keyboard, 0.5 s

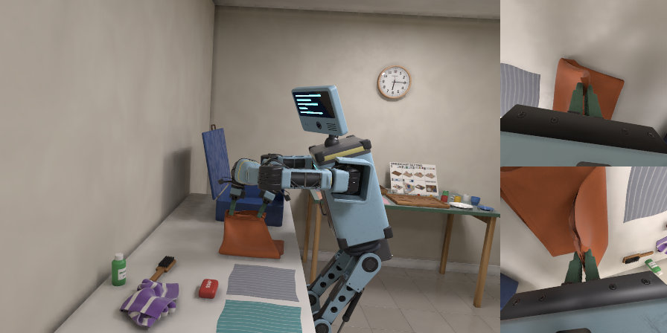R 75 487 1624, -38 92 -10, -6 -14 -99, 7. L -58 486 1632, -17 98 -12, 6 13 99, 5. Base. Camera 662, 1 16 99, 100 -6 0

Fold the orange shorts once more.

R> x3 L> x5 B 1 -27 0.0
